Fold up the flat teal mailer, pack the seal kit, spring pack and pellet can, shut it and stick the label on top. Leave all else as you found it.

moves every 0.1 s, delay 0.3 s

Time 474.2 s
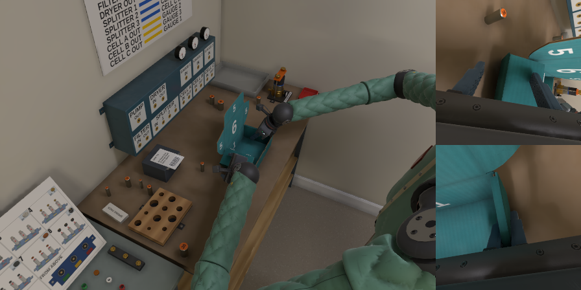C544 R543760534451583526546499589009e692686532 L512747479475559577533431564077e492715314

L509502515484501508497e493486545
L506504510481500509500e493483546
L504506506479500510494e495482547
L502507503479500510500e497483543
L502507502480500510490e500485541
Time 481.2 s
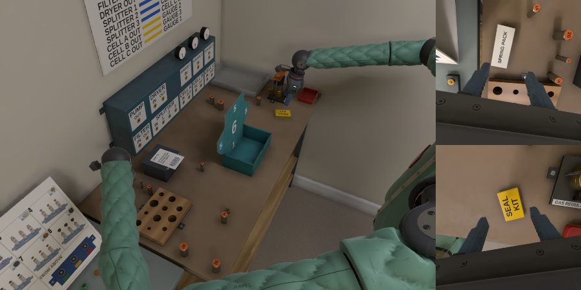C544 R585740578483599502513500599070e711655537 L414740430485598511557499582061e467672303

hold
hold
R500507500500498500500
R499516502500496500500
R499525502500495500500
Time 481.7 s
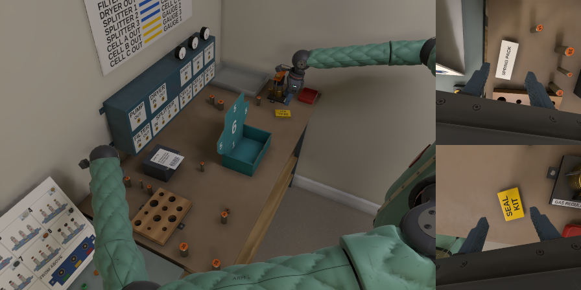C544 R585739578483599502513500599070e712654537 L408740431486598510558500582061e466671309

R499532501500496500500
R500534500
R500530499
R501521499501500500500
R500513499501500500497
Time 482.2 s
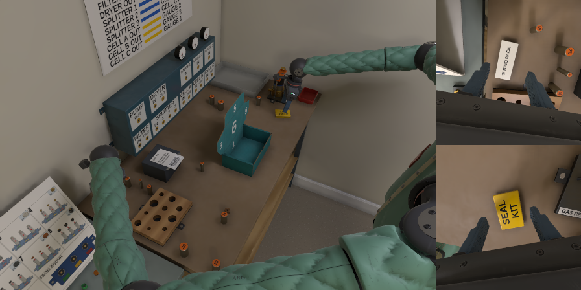C544 R585753579483599500506501600070e708659537 L408740431486598510558500582061e466671309

R501506499
R501502499500500500497
hold
R500498499500500501497
hold
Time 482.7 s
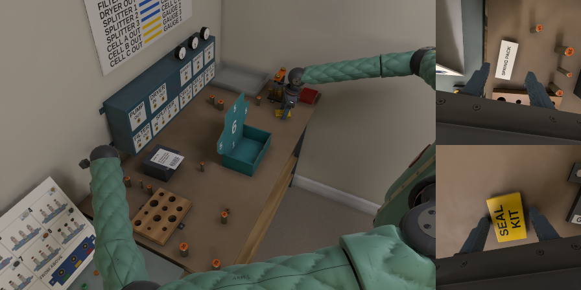C544 R585762579483599501506500600064e706664537 L409740431486598510558500582061e466671309

R500498499501500500497
hold
R500498498500500500497
hold
R501498499500500500497
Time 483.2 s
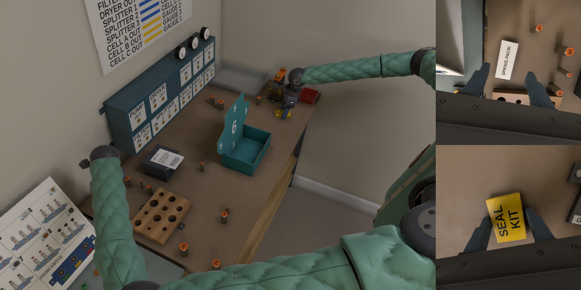C544 R585762579483599501506500600058e706664537 L409740431486598510558500582061e466671309

hold
R500497499500500500497
hold
R500498499500500500497
hold
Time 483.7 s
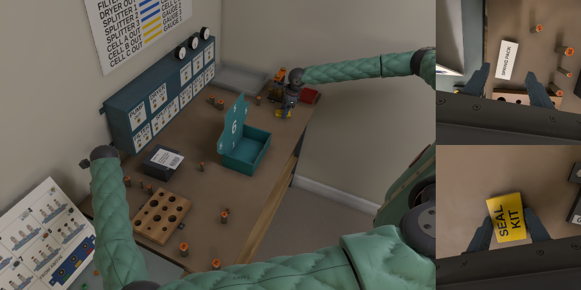C544 R585762579483599501506500600050e706664537 L409740431486598510558500582061e466671309

R501492499
R501482499
R500467499
R500453498
R494451489500502500500e498487504
R484458475500505500500
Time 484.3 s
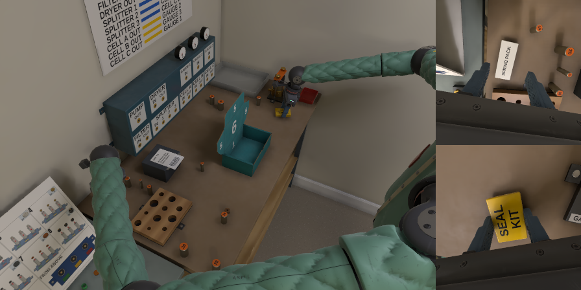C544 R585759580483599501506500600049e707663537 L409740431486598510558500582061e466671309

R474472460500507500500
R467489450500509500500
R463497445500511500500
R463498444500511500500
R464498445500511500500e461524502
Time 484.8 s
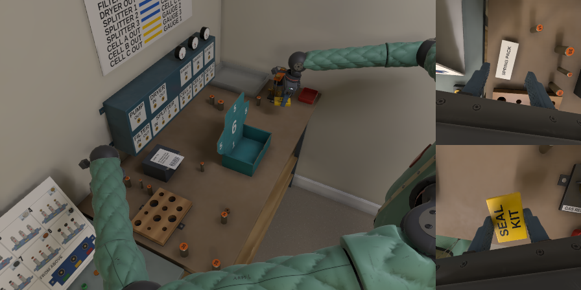C544 R578738570483599502512500599049e708657538 L409740431486598510557500582061e466671309

R463498443499511500500e457526501
R464498444499510500500e454527499
R464499445500510500500e452528497
R471498456500509500500e458523496
R480498468500506500500
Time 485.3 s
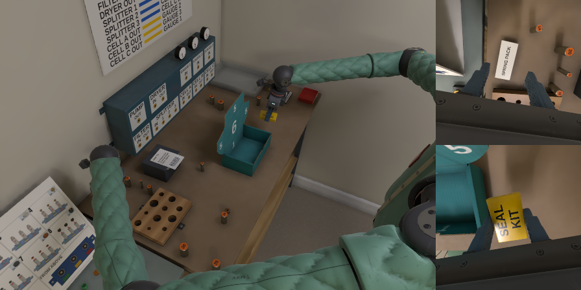C544 R557738541484599506533500594049e692668539 L408740431486598510558500582061e466671309

R489498481500503500500
R497499493500501500500
hold
hold
R501500499
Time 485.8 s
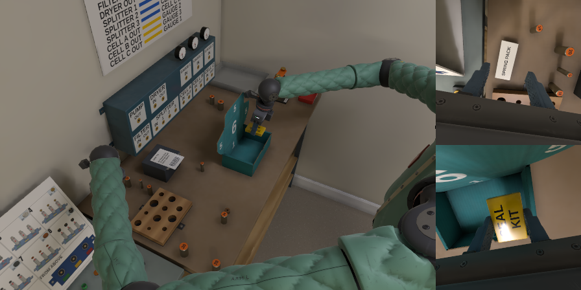C544 R543738520485599508546500589049e676677538 L408740431486598510558500582061e466671309

R498506500
R495515501
R494528502
R495538503
R498539502
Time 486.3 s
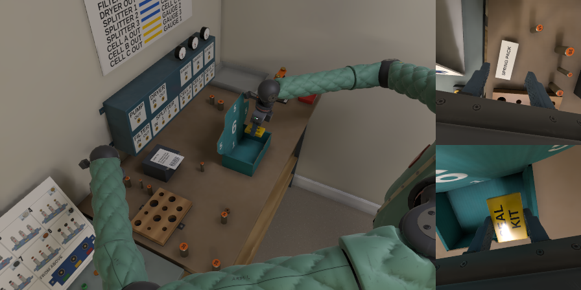C544 R542739520485599508546500589049e675678538 L408740431486598510558500582061e466671309

R500535500
R501521499
R501510499e492505498
R500502499
hold
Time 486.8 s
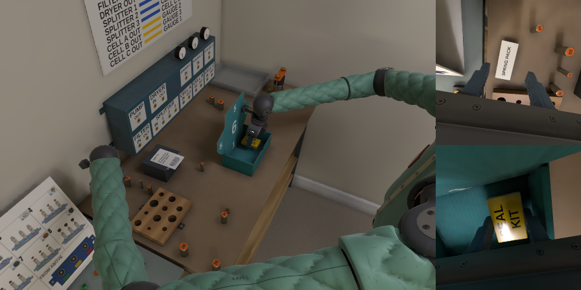C544 R540758522485599508546500589049e672686534 L408740431486598510558500582061e466671309

hold
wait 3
R501497499
hold
hold
hold
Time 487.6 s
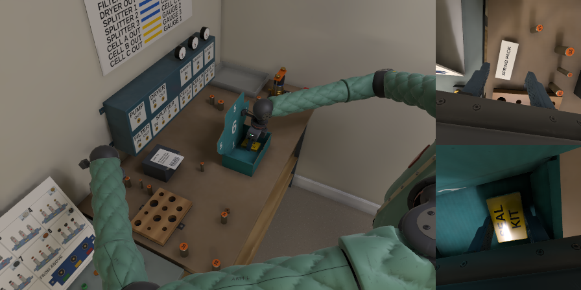C544 R540762521485599508546500589049e672687534 L408740431486598510558500582061e466671309

R501499500500500500508
hold
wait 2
R501494499
R502487498
R503475498
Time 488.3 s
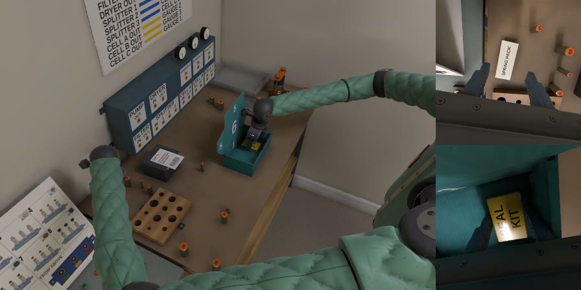C544 R540761522485599508546500589057e672687534 L408740431486598510558500582061e466671309

R504462498
R506454499
R509453503500501500500
R515464517500502499500e508480508
R523480537499503498500
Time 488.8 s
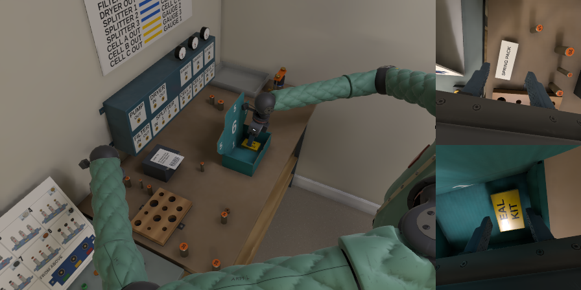C544 R541751521485599508546500589057e674683536 L408740431486598510558500582061e466671309

R527493550498504498500
R530498555498505497500
R529498555498505497500
R525499554498505497500
R514499554499505497520
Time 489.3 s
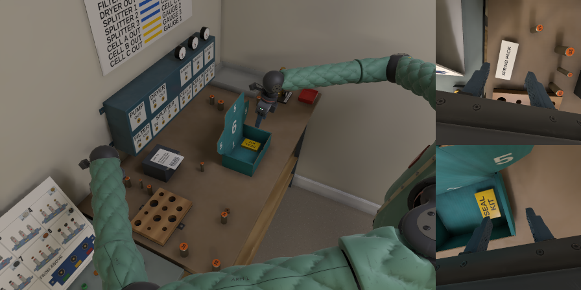C544 R551736535487599507550500587057e684672539 L408740431486598510558500582061e466671309

R495500553499506497500e474504503
R476502548498506497500e453510503
R459504537498506496500e437517500
R450504531499506496500e426517498
R449503526499505497500e425513495
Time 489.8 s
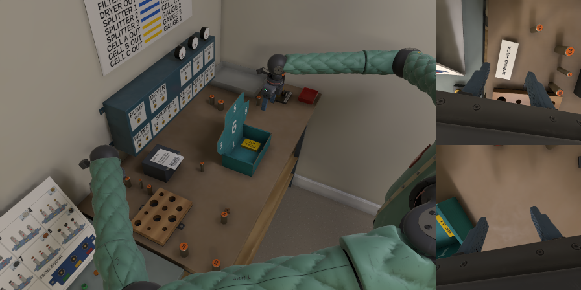C544 R560737566493600504558501581077e688667540 L409740431485598510557500582061e466671309

R457500520500504498500e434509493
R469499513500503499500e447505493
R483499507501502499500
R493498501
hold
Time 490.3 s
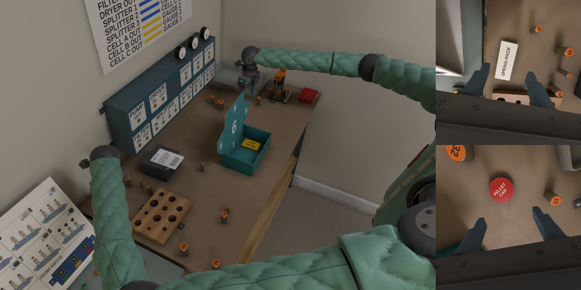C544 R537740585500600500566500575077e657673540 L408740432486598510558500582061e466671309

hold
hold
hold
L500507499
R500498499 L500516499
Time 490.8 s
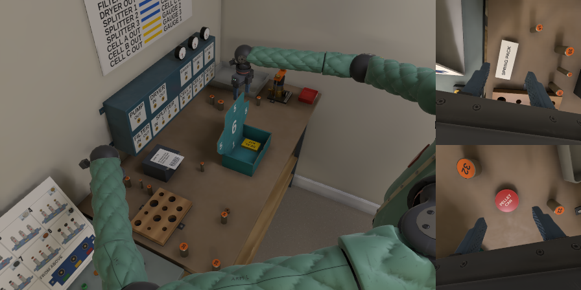C544 R532740587501600500568499574077e650673540 L409740431486598510558500582061e466671308

L500526499
L500532499
L501533499
L500530498
L501522498
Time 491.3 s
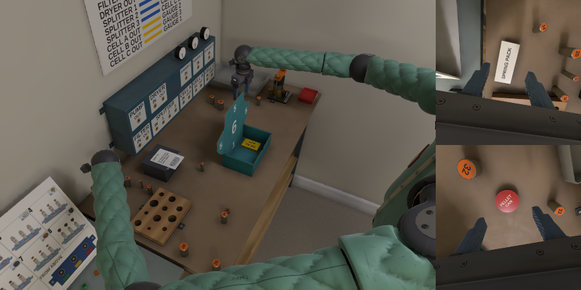C544 R532740587501600500568499574077e650673539 L408747431486598510557500582061e467674310

L501514499500500500497e502506514
L501506499
L500502499
L500499499501500500497
hold
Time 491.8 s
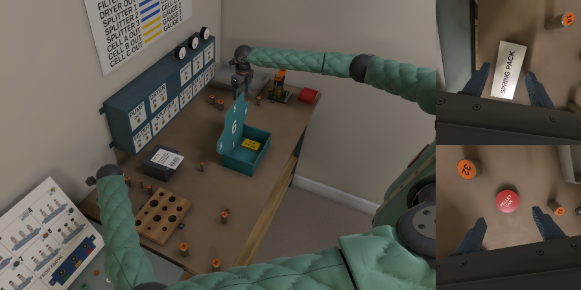C544 R532740587501600500568499574077e650673540 L408762431486599510558500582061e469680313

L500498498500500500497
hold
L500499499500500500497
hold
L501498499500500500497
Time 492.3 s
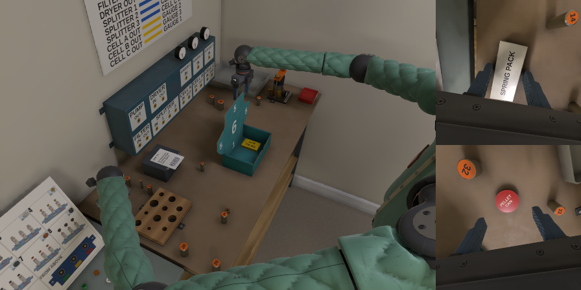C544 R532740587501600500568499574077e650673540 L408762431486598510558500582052e469680313

hold
L500499499500500500497
L500499499
L501498499500500500497
L501498498
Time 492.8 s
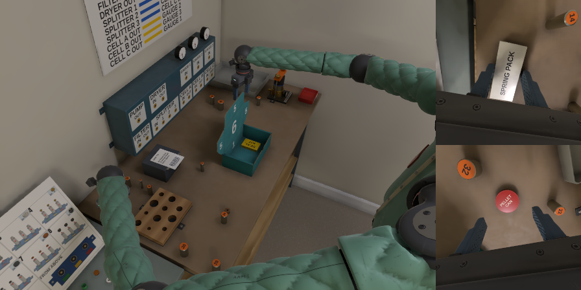C544 R532740587501600500568499574077e650673540 L408762431486599510558500582046e469680313

L500498498501500500497
L500491498
L501480499500500500500
L501463499
L502450499500500500497
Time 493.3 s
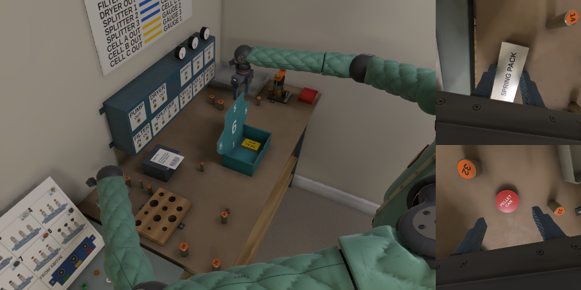C544 R532740587501600500568499574077e650673540 L408762431486598510558500582040e469680313

L516450496e494483494
L536462493500499500500e497488487
L552479491e501498483
L562493490500499500500e504506483
L567499488500498499500e505508484
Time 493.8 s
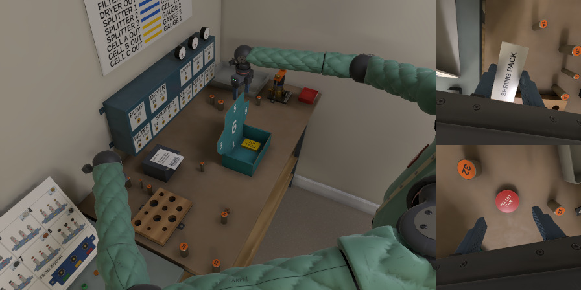C544 R532740587501600500568499574077e650673540 L411743431486598510558500582039e467672307

L568500489500498499500
L568501489
L568501489500499499500
L568500489500498499500e505510495
L569500490e504510500
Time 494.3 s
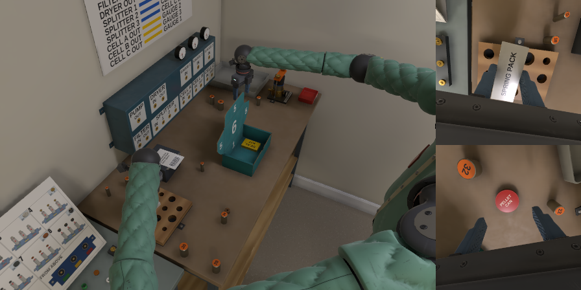C544 R532740587501600500568499574077e650673539 L444737425485598510555500583039e468673294

L567499500500498499500e504515512
L565500513500498499500e503520528
L556500531500498500500e501521548
L545500546e501520562
L536499556500499499500e504519570
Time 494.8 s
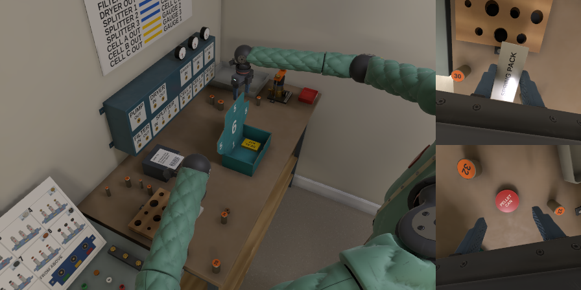C544 R532740587501600500568499574077e650673539 L477737420485598510553500585039e471678290

L532498558500498499500e507516571
L531498559500498500500e510513571
L531498559e513511572
L531498560501499500500e517510570
L529498558501498500500e520507566
